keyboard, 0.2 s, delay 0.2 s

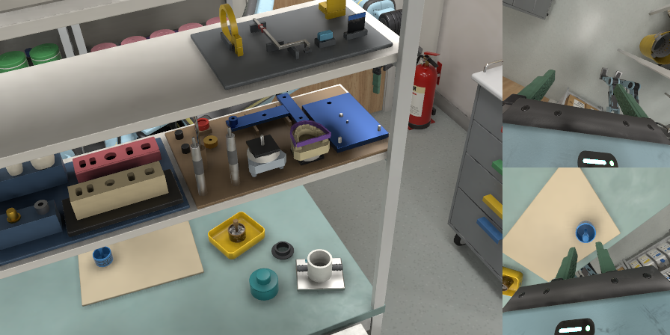R -482 1049 1018, 0 100 0, -99 0 16, 36. L 374 996 1579, 0 100 0, -72 0 -69, 110. Base. Camera 1161, -5 64 76, 100 7 0

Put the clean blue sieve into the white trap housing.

R> a1 f21 s6
